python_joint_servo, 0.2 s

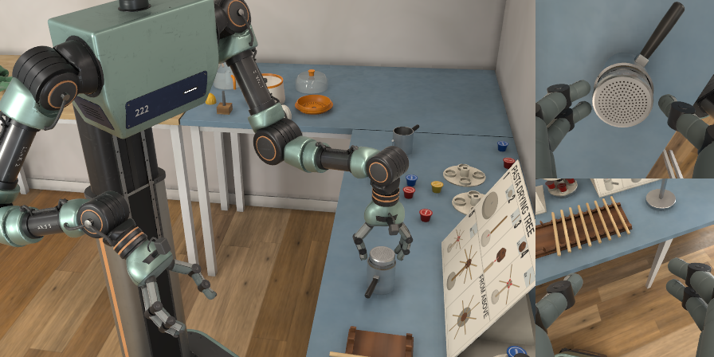R joints -22 32 136 20 -59 103, 460 -261 235, 75 15 -64, 20 -98 0, 83, tips 0 -51 145, 12 50 147, -12 50 147. L joints 23 0 79 0 -103 46, 540 241 101, -1 0 -100, -69 -73 0, 66, tips 0 42 145, 12 -41 147, -12 -41 147. Torso joints 829. Base. Camera 1151 -768 999, -60 62 -51, 74 67 -4
right.servo_j([-0.392, 0.552, 2.381, 0.347, -1.027, 1.805])
right.gripper.move(0.083)
right.move_thumb(0.000, -0.051, 0.145)
right.move_index(0.012, 0.050, 0.147)
right.move_middle(-0.012, 0.050, 0.147)
left.servo_j([0.410, 0.008, 1.383, 0.007, -1.796, 0.810])
left.gripper.move(0.066)
left.move_thumb(0.000, 0.042, 0.145)
left.move_index(0.012, -0.041, 0.147)
left.move_middle(-0.012, -0.041, 0.147)
torso.move(0.829)
base.move(0.000, 0.000, 0.000)

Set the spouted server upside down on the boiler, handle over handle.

right.gripper.move(0.084)
left.servo_j([0.407, 0.009, 1.387, 0.009, -1.794, 1.108])
left.gripper.move(0.056)
left.move_thumb(0.000, 0.034, 0.145)
left.move_index(0.012, -0.033, 0.147)
left.move_middle(-0.012, -0.033, 0.147)
